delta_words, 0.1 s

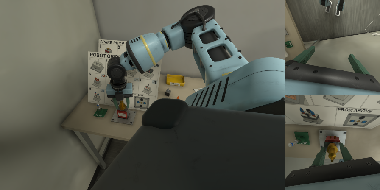R -101 437 403, 0 100 0, 100 0 8, 45. L -317 237 28, 0 100 0, -56 0 -83, 110. Base. Head -56 42. Camera 531, 0 67 74, 100 0 0

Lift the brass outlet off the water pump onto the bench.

R near 1 cw 28 L right 0
